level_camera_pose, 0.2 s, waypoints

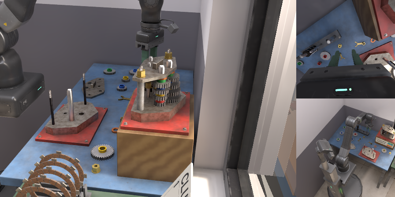R 16 385 1060, -1 100 0, -51 -1 -86, 40. Base. Camera 566, 1 44 90, 100 -3 0
R504596515499600500449499414040 B500500500

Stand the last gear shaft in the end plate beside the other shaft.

R518602524500600500454500411040
